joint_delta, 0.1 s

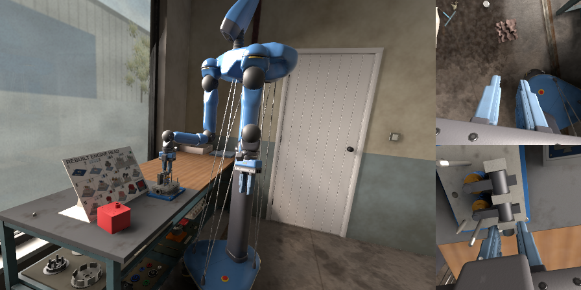R joints -8 -9 107 0 -98 -33, 376 -175 119, 1 0 -100, 65 -76 0, 25. L joints 51 -8 125 -1 -107 144, 286 471 226, 10 14 -98, 26 -96 -11, 24. Torso joints 834. Base. Camera 811 1035 527, -55 -82 -17, -84 54 8

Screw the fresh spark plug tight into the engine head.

R500501513500486500500 L500500499500500500500 B500500500
